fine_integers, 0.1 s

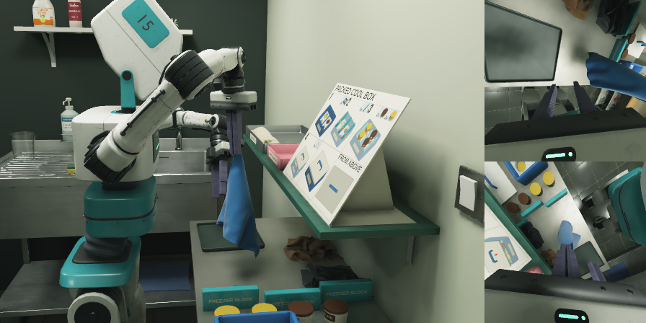R 375 -72 393, 5 0 -100, -78 62 -4, 2. L 341 151 193, -4 -52 -85, 41 -79 46, 43. Base. Camera 259 -1348 673, 10 97 -24, 99 -10 1
37490,-7179,39330,-13523,27842,-344,173,34058,15128,19317,25511,5307,-1987,4298,0,0,0

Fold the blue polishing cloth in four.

37587,-7229,39365,-12996,28024,-269,0,34309,13997,19366,24663,7046,-2701,4598,-5,0,-1
